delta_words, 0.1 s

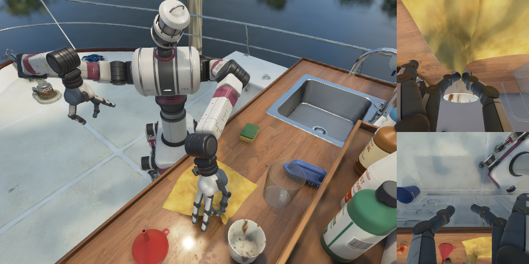R -422 563 677, 0 100 0, 60 0 80, 31, tips 0 -25 145, 23 100 131, 0 23 147, -23 100 131. L 69 683 362, 27 90 -35, 81 -1 58, 0, tips 0 6 146, 23 -87 140, 0 -11 148, -23 -84 143. Camera 762, 0 69 73, 100 0 0

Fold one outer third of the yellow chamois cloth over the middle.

R down 1 open 1t500500500i500503497m500500500r500503497 L right 19 down 1 away 23 tipaway 0 open 1t500486493i500507504m500521490r500495496
